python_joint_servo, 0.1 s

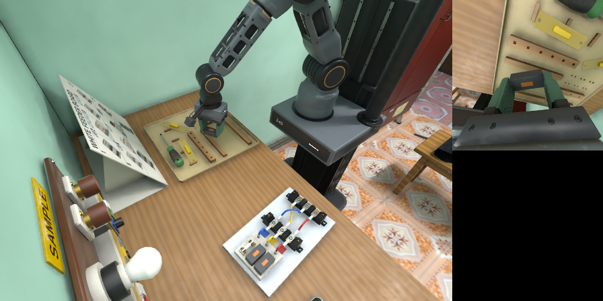R joints 16 24 115 0 41 -45, 450 -116 915, 0 0 -100, 48 -87 0, 51. Torso joints 498. Base. Camera 796 447 1484, -41 -56 -72, -81 58 0
arm.servo_j([0.287, 0.416, 2.015, -0.007, 0.710, -0.787])
arm.gripper.move(0.051)
torso.move(0.498)
base.move(0.000, 0.000, 0.000)

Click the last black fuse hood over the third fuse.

arm.servo_j([0.154, 0.424, 1.981, -0.008, 0.736, -0.837])
arm.gripper.move(0.042)
